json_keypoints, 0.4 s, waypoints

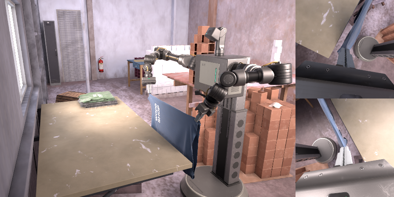R 471 -291 1015, 15 53 -84, 96 -27 0, 2. L 476 367 1015, 15 -53 -84, -96 -27 0, 3. Base. Camera 1190 1342 1467, -38 -88 -27, -92 40 0
{"right": {"points": [453.1, -354.8, 1115.3, 460.4, -288.3, 1015.0, 481.4, -294.3, 1015.0]}, "left": {"points": [458.1, 430.8, 1115.4, 464.9, 364.2, 1015.1, 487.0, 370.4, 1015.1]}, "base": [0.0, 0.0, 0.000]}

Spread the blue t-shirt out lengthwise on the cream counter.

{"right": {"points": [470.4, -352.3, 1078.0, 479.0, -288.9, 976.0, 498.1, -294.7, 976.0]}, "left": {"points": [476.1, 428.8, 1077.2, 483.9, 365.1, 975.3, 503.1, 370.6, 975.3]}, "base": [-0.1, 0.0, 0.000]}
